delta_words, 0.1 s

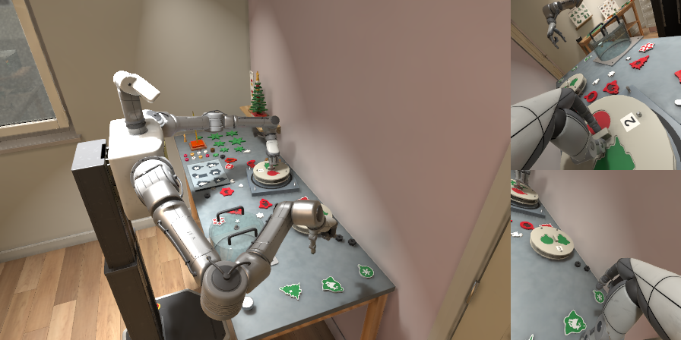R 200 813 833, 0 100 0, 71 0 71, 52, tips 11 4 134, 17 98 136, 7 47 80, -11 43 71. L 59 942 1568, 1 100 -5, -17 5 99, 4, tips 16 -36 133, 18 -63 135, 7 -48 68, -11 -47 60. Base. Camera 1845, -2 52 85, 100 3 0

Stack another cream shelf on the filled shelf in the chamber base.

R right 0 tipaway 0 close 1t499500500i500500500m500500500r500500500 L right 0 open 10t499507500i499492500m500501505r500503506 B500500500
